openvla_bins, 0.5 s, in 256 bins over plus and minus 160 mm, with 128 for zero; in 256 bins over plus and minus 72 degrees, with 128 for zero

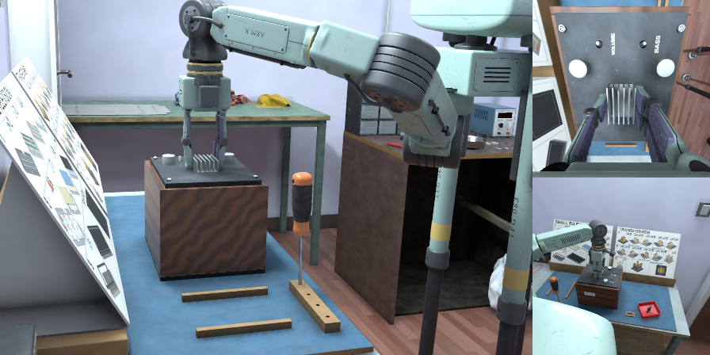R -113 -34 1160, -4 97 24, 96 -3 29, 39. Base. Camera 441, 4 -97 -24

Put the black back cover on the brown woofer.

128 136 130 128 128 128 64 128 128 128
